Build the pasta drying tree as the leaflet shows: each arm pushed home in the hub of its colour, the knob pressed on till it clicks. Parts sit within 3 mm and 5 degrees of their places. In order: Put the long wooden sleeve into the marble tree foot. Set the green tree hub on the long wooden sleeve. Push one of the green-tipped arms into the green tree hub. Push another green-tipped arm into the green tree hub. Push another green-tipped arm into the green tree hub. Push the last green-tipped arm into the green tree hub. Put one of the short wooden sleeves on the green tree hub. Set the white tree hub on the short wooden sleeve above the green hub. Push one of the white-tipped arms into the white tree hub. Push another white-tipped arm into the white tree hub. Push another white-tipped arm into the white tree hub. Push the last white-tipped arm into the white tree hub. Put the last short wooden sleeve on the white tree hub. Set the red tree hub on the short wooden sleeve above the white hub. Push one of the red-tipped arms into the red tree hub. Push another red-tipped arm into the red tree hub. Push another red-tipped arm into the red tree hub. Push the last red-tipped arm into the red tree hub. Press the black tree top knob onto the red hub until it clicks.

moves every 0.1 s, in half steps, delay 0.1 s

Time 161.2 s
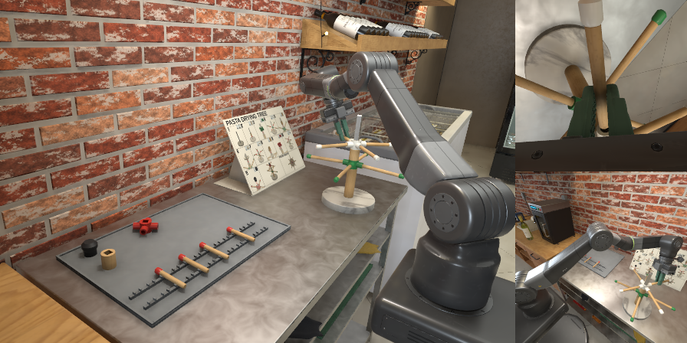C521 R587591580538592488591466523011e577520496

R507496475
R505498479
R503498483
R502498489
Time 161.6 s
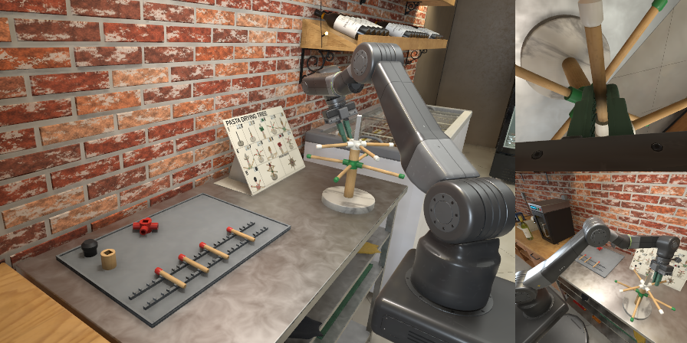C521 R588590576538592488591466523011e578515493

hold
hold
R502498496500500500515
hold
hold
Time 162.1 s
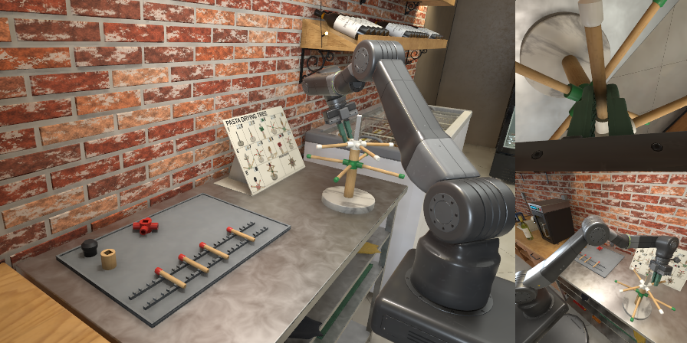C521 R588590575538592488591466523014e578515493

hold
hold
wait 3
R493480500
R484464502
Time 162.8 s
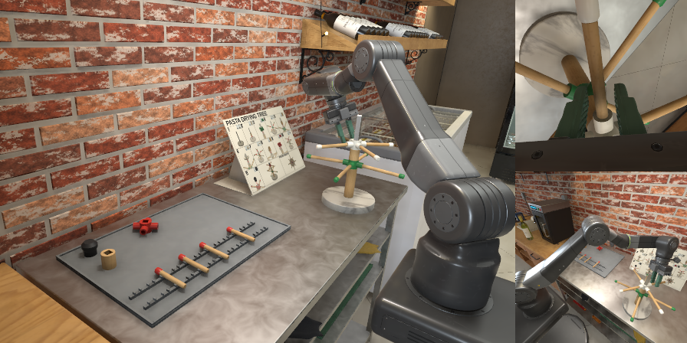C521 R588590575538592488591466523026e578515493

R479460498
R474468492503502500500
R452476478507506500500
R427484461510508497500
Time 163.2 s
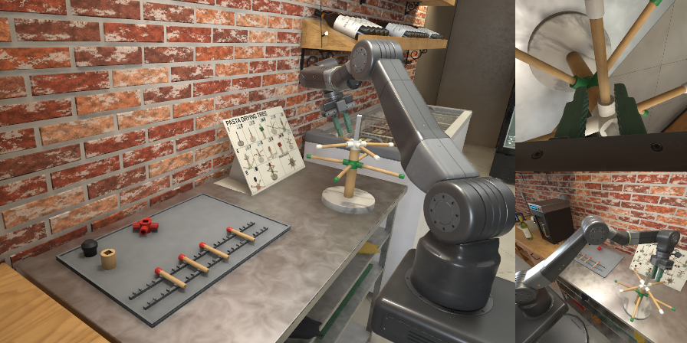C521 R584583575537592489591466523026e577514492

R404492446511508495500
R394498436509506496526
R392506430506502495500
R396512428506498495500
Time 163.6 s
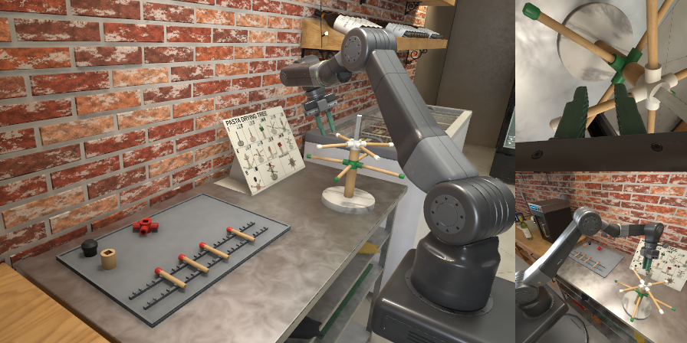C521 R562582563540591494591461515026e565506480

R398516424506496495500
R398518421506494495500
R400520420505492494500
R401524421506490495500
